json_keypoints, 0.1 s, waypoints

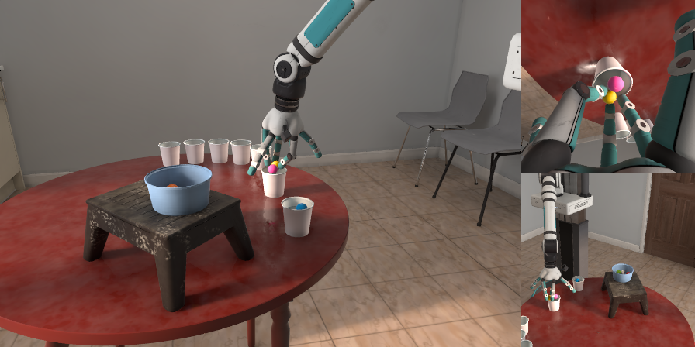R 607 457 91, 19 9 -98, 88 43 21, 29, tips 0 -16 147, 112 -36 129, 14 21 155, -12 23 156, -111 -36 130. Camera -364 678 427, 92 -17 -35, -18 -98 -1
{"arm": {"points": [584.3, 445.7, 208.4, 585.5, 446.2, 85.9, 628.6, 467.0, 96.2], "thumb": [0.0, -15.8, 146.8], "index": [111.5, -36.4, 129.3], "middle": [14.0, 20.9, 155.4], "ring": [-12.4, 23.3, 156.0], "little": [-110.6, -35.9, 129.9]}}

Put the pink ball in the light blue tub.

{"arm": {"points": [583.9, 446.1, 210.6, 584.9, 446.4, 88.1, 628.8, 467.1, 98.5], "thumb": [0.0, -17.8, 146.8], "index": [111.5, -35.9, 129.5], "middle": [13.5, 20.1, 155.1], "ring": [-12.0, 21.6, 155.1], "little": [-110.5, -35.9, 130.2]}}
